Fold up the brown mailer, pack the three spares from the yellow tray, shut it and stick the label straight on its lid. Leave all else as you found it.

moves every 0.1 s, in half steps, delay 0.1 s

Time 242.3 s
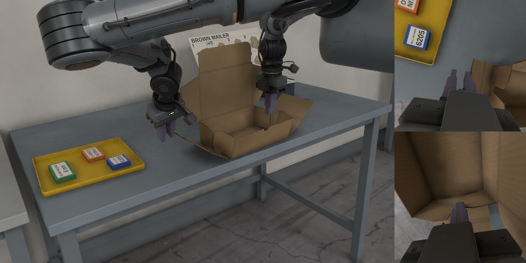C522 R555607539497600503443496582000e621501541 L471602488487588546581483556019e452517390

hold
hold
R502494500
R502482500
R502468500
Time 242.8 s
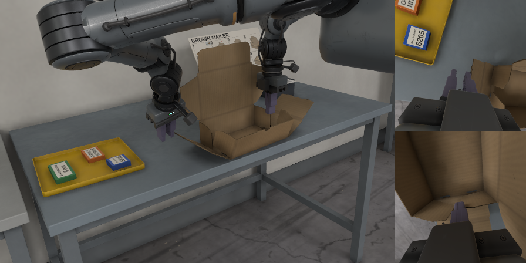C522 R555606539498600503443496582000e621501541 L471602488487588546581483556019e452517390

R500458502498500498540
R499460512490500492540
R499468522480498487540
R499476520480498487540
R499484514486498491540
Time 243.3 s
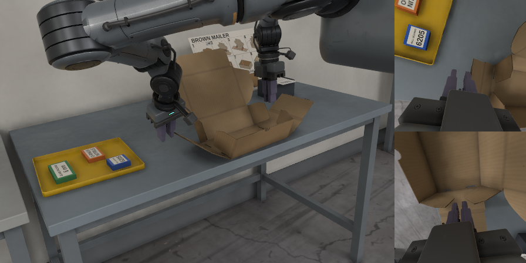C522 R555597542504600493442508581016e620496541 L471602488487588546581483556019e452517390

R501492506493500494540
R502498500498500498540
R500500498500500500540
R500500500500500500527
hold
